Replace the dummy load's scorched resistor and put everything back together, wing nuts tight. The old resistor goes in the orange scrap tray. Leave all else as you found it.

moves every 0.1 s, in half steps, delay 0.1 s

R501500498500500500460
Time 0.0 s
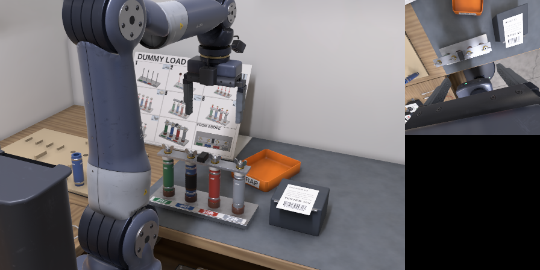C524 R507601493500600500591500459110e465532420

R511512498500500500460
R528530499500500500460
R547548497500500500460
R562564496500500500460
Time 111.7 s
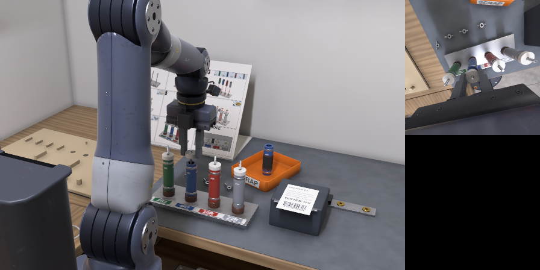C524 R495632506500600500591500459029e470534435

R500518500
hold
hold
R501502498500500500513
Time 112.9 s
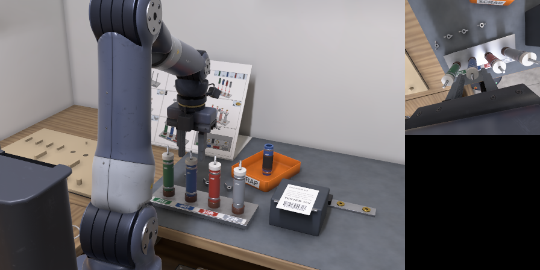C524 R495631506500600500591500459039e470533435

R548466523
R575492536
R591512538
R596522531
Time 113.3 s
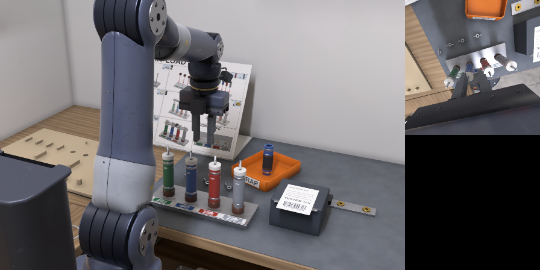C524 R504624511500600500591500459026e473534438

R598530525
R599534521
R599536514
R598538508
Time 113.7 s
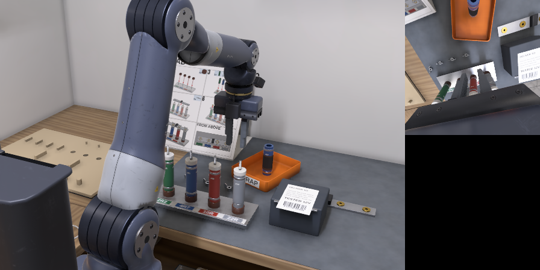C524 R525630517499600500591501459026e484540450

R596540504
R598542498
R598542492
R594542487
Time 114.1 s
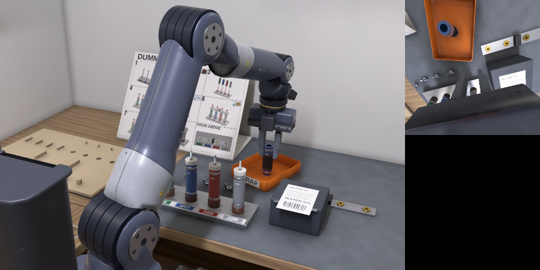C524 R547639518499600500591501459026e497547458

R595542483
R594542477
R591542470
R587540467
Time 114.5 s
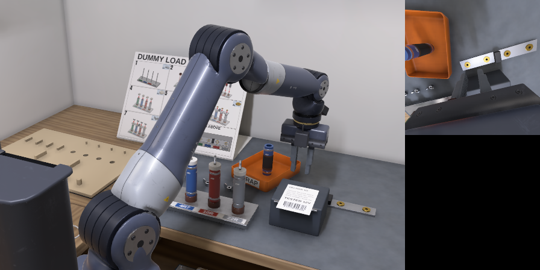C524 R568648515499600500591501459026e510557461

R569532471
R548524476
R522510487
R506502495
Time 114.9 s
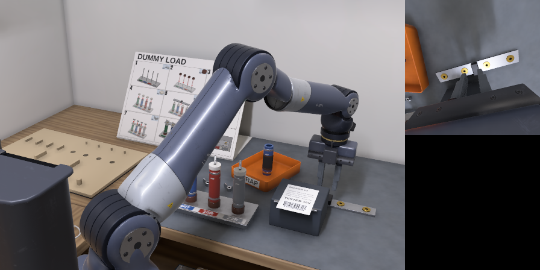C524 R583656509499600500591501459026e521565461

R498498499
hold
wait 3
R497496500
hold
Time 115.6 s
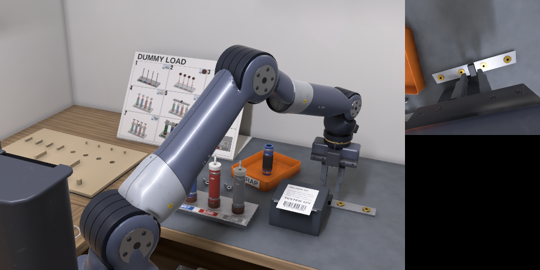C524 R584656508499600500591500459026e521565461

hold
hold
R497516498
R497532498
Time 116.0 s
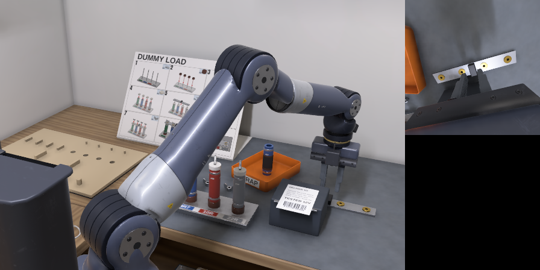C524 R584656508500600500591500459026e521565461

R498534499
R500526497
R500514497
R498504499
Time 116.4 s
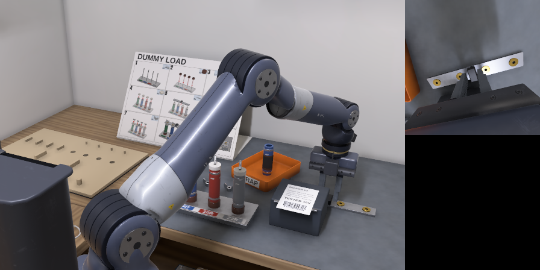C524 R583663508499600500591501459026e522567462

hold
R498498499500500500474
hold
hold
hold
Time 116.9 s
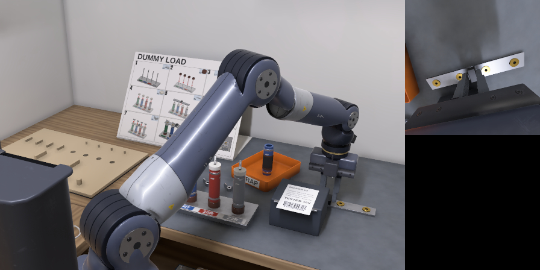C524 R583664508499600500591501459018e522567462

hold
hold
R498482499
R496462499
R494450501
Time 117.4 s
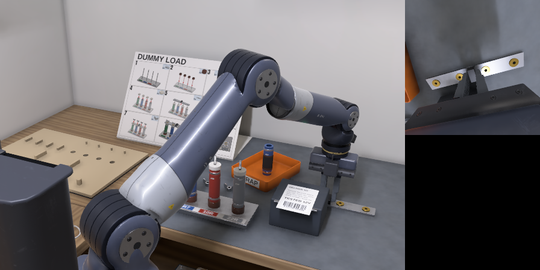C524 R583663508499600500591501459017e522567462

R490450503
R486452505
R482452507
R477452508
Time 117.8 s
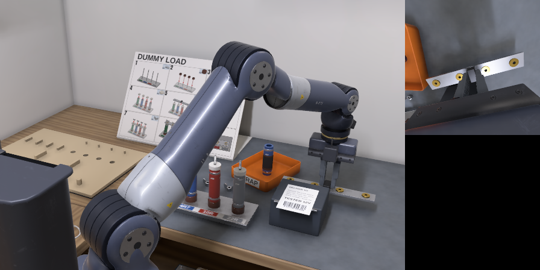C524 R581652509499600500591500459017e519563461

R473452510
R467454511
R462456512
R459458512
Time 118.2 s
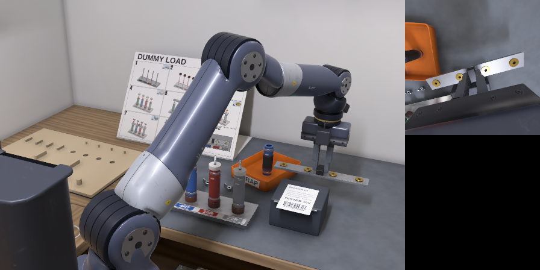C524 R576643512500600500591500459017e514558460

R454458511
R449460512
R446460510
R441464509
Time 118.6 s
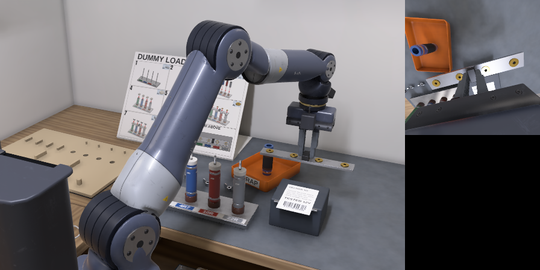C524 R566634515500600500591500459017e507552458

R438466506
R432466505
R429468502
R427472498
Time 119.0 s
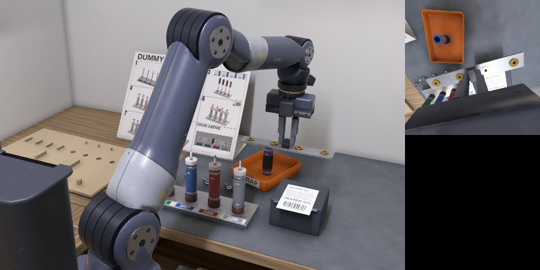C524 R553627517500600500591500459017e498546455

R422474495
R420476491
R420480488
R417484481
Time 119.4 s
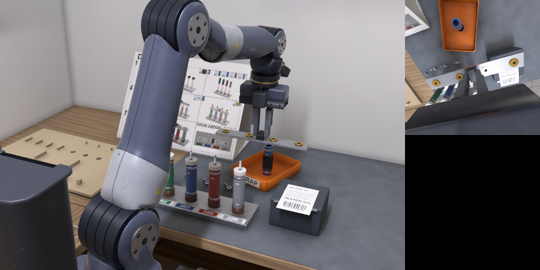C524 R536621516500600500591500459017e487540450

R416488475
R417492471
R419496468
R423502463
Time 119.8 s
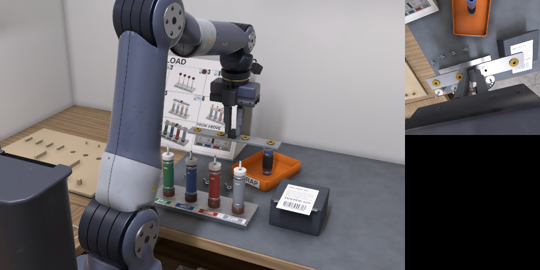C524 R518619512500600500591500459017e477535441

R430508461
R448514466
R469518477
R487514488
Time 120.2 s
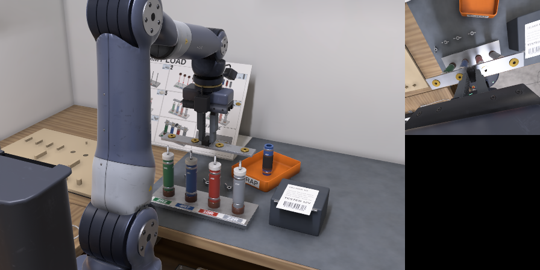C524 R503621504500600500591500459017e470533431

hold
R500498500
hold
hold
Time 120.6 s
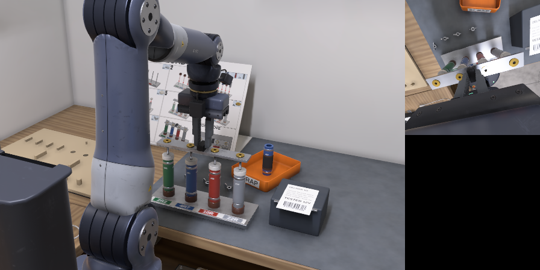C524 R501623503500600500591500459017e470533430

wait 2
R504500498
hold
R501498498
hold
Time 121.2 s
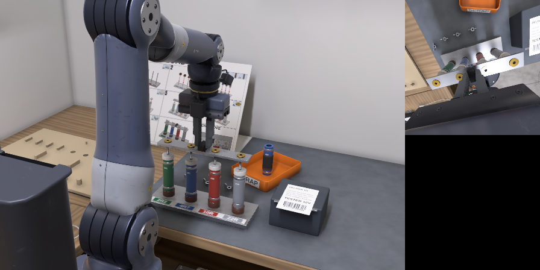C524 R502623503500600500591500459017e470533430

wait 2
R500504500
R500510500
R501510498
R500508497
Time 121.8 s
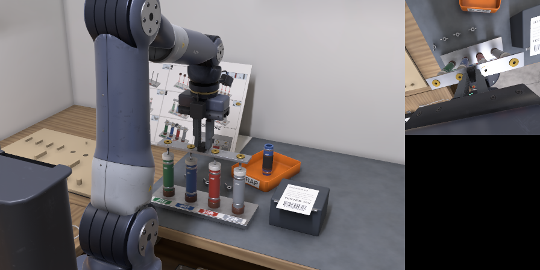C524 R502624503500600500591500459017e470533431

hold
R500500500
hold
hold
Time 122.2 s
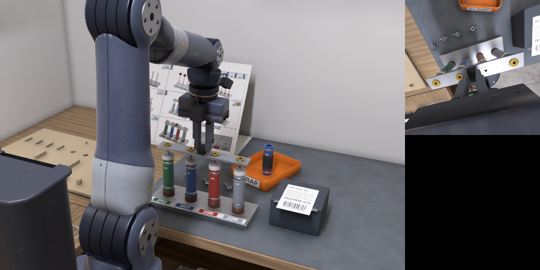C524 R502625503500600500591500459017e470533431

R501506498
R501512498
R501516498
R501516498
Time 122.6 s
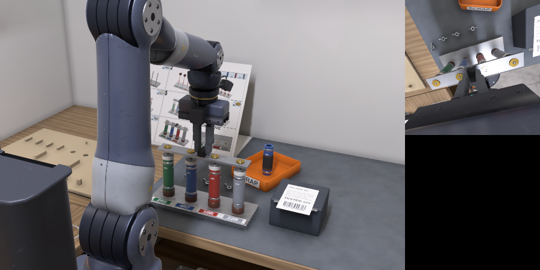C524 R502627503500600500591500459017e470533432

R501514498
R500512500
R500506500
hold
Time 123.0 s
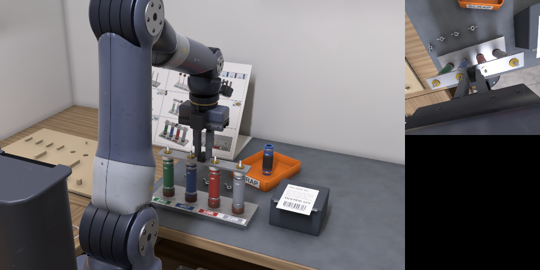C524 R502630503500600500591500459017e471533433

hold
R501502498500500500510
R501502498500500500506
hold
hold
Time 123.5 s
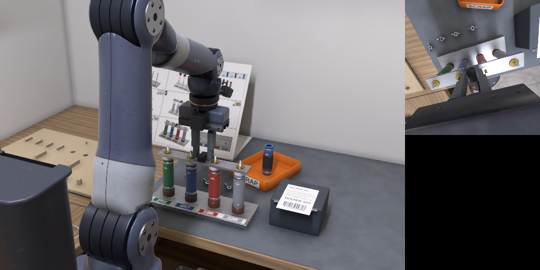C524 R502631503500600500591500459023e471533433

R498486499
R498464499
R492450511
R479452532
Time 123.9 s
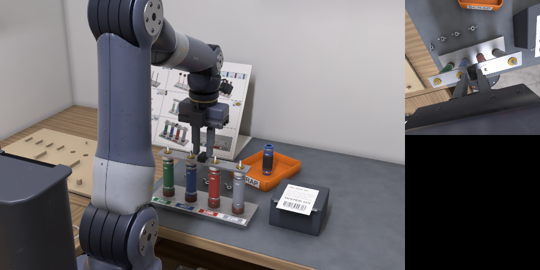C524 R502627503500600500591500459023e470533432

R465470554
R452500572
R447526578
R449544576
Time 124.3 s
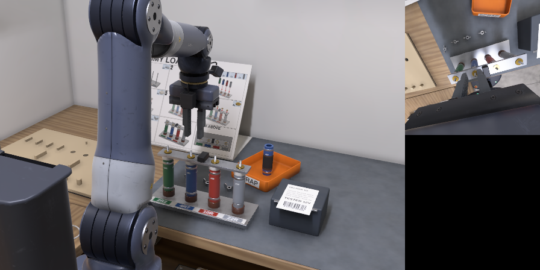C524 R495621513500600500591500459023e470534437

R455558568
R458570564
R464576553
R470584545
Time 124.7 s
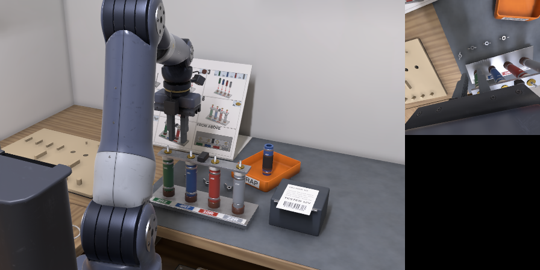C524 R484633529500600499591500459023e471539453

R477588535
R485588524
R493574512
R498548503
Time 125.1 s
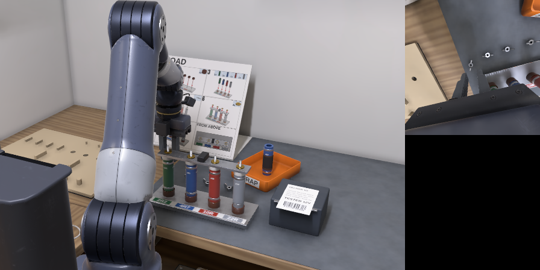C524 R479652537500600499591500459023e470546467

R500522500
hold
hold
hold
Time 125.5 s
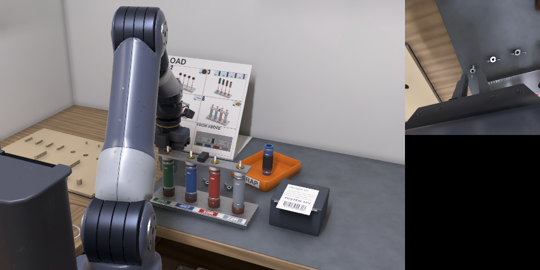C524 R478659538500600500591500459023e471548471

hold
R501500498500518500500
R501502498500540500500
R501504498500552500500
R501506498500554500500
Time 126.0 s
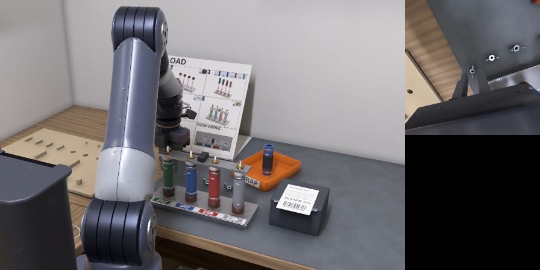C524 R478660538500600500585500447023e471548471

R501512498500542500500
R501518498500526500500
R501524498
R501526498
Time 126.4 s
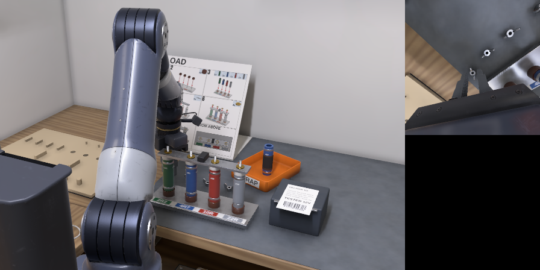C524 R478662538500600500564500423023e471549473

R500516497
R500506497500500500477
hold
R501498498
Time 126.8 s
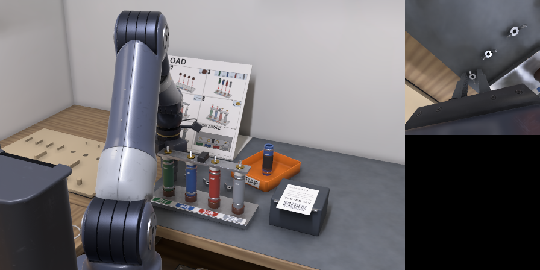C524 R478666538500600499563500423022e471551475

hold
hold
hold
R501476498502498501500
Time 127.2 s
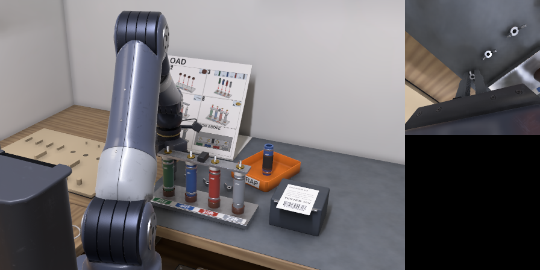C524 R478666538500600499563500423013e471551475

R500450497502496501500
R502426494500488500500
R502412491500480500500
R502404487500476500500
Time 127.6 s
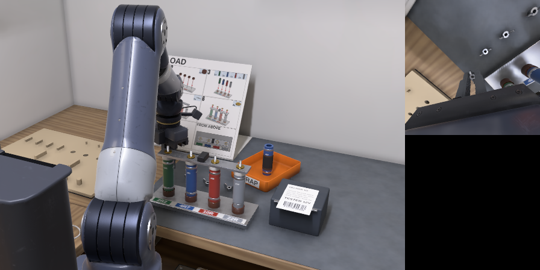C524 R478654537500600500568500427013e471547469

R501404481500476500500
R502406474500476500500
R502412464498476499500
R504418451498476499500
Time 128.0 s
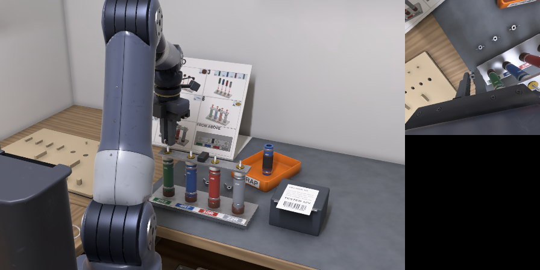C524 R479634533500600500580501441013e469541458

R504432438500476500500
R504460424500478500500
R505488419499480502500
R504510438497488500500
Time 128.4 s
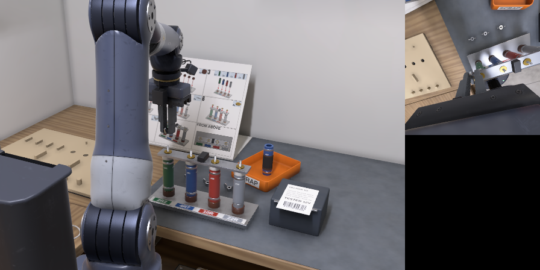C524 R479622519500600501590500455013e468535442

R503520465498496499500
R501516486
hold
R501500498
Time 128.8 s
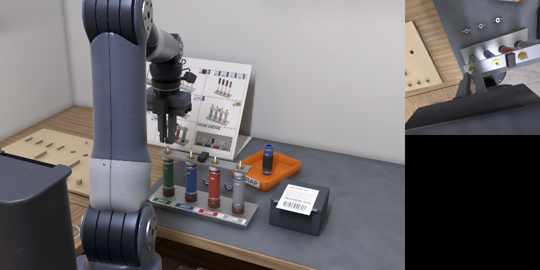C524 R480625512500600500591500459013e467533435

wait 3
R500506500
R502514501
R503516500
R501514498
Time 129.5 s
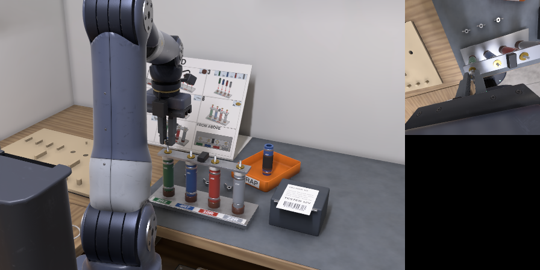C524 R480627513500600500591500459013e467534436

R501508498
hold
R501500498
hold
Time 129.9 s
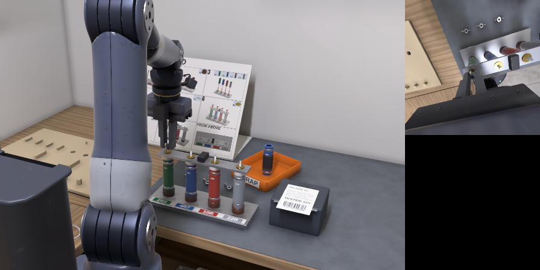C524 R480629512500600500591500459013e467534437

hold
R501502498
R500506500500506500500
R500506500500542500500
R501502498500582500500
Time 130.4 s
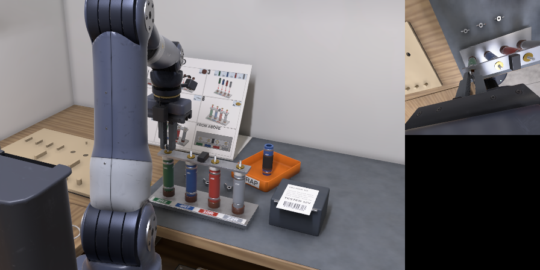C524 R480630513500600500589500454013e468534437

R501498498502602501500
R501498498502606501500
R501498498500606500500
R501498498500604500500
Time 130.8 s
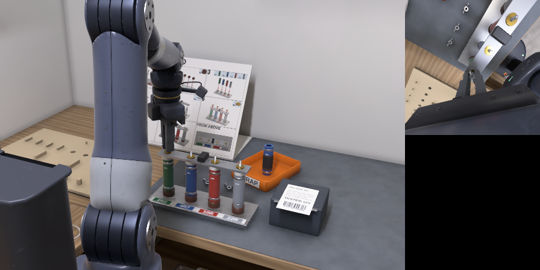C524 R480630512500600500533500406013e468534437

R501498498500602500500
R501498498500596500500
R500498500500562500500
R500498500500524500510
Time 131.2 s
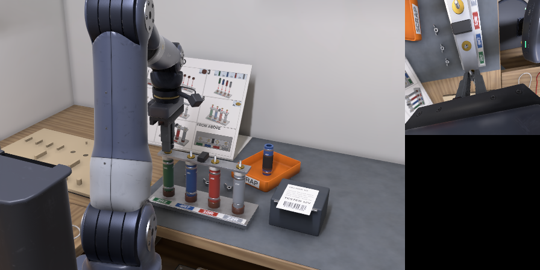C524 R480630512500600500463500407013e468534437

R500498500500504500505
hold
R501500498
R501496498
